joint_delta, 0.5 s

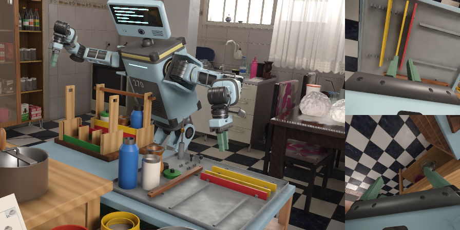R joints 115 60 -59 105 -94 114 -119, 490 -369 1136, 23 -8 -97, 33 94 0, 110. L joints 138 98 -113 73 74 -89 -100, 301 782 941, -7 21 -98, 97 24 -1, 24. Torso joints 428. Base. Camera 1411 1678 1397, -66 -72 -23, -75 66 7

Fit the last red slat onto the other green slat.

L372402379315652717433500
